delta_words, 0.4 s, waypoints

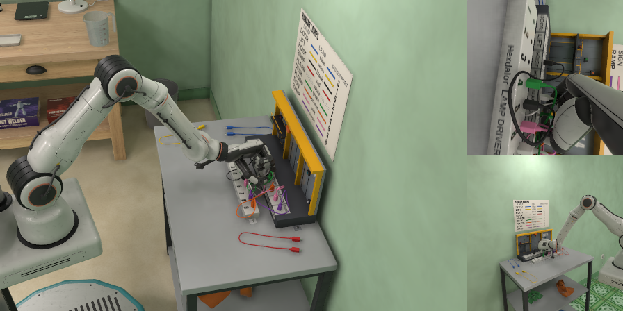R 179 1177 1246, 71 54 -46, 61 -13 78, 0, tips 23 52 154, 26 79 157, 9 64 89, -14 61 79, -31 60 72. Base. Camera 2033, 3 65 76, 100 -4 0

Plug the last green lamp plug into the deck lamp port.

R left 1 down 5 near 2 tipaway 1 tipright 1 open 1t505520490i505479488m500499501r499500500l501500500 B500500500
